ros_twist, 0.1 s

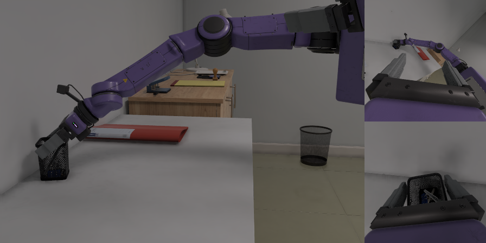R 705 -627 814, 69 -38 -62, -48 -88 0, 94. L 515 53 1148, -8 -99 -7, -91 4 42, 94. Camera 1019 423 1119, -57 -79 -22, -81 59 0

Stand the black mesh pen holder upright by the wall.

right_twist: {linear: {x: -0.091, y: 0.053, z: 0.130}, angular: {x: 0.00, y: 0.00, z: 0.00}}
right_gripper: {position: 0.094}
left_twist: {linear: {x: 0.000, y: 0.000, z: 0.000}, angular: {x: 0.00, y: 0.00, z: 0.00}}
left_gripper: {position: 0.094}
